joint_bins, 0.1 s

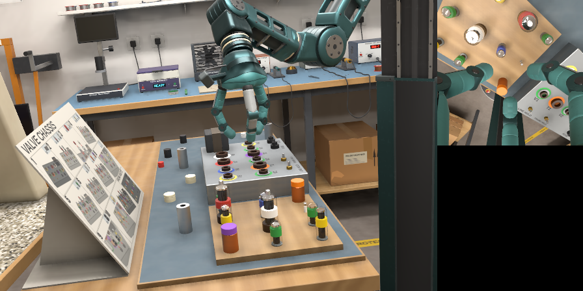R joints 13 34 85 38 -101 123, 568 -45 208, 0 0 -100, -52 -85 0, 45, tips 0 -31 152, 27 15 152, -27 15 152. Torso joints 812. Base. Camera 1274 640 452, -65 -71 -26, -71 69 -10

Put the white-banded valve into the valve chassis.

122 130 119 125 137 128 78 128 128 128 128 128 128 128 128 128 128 128 128 128
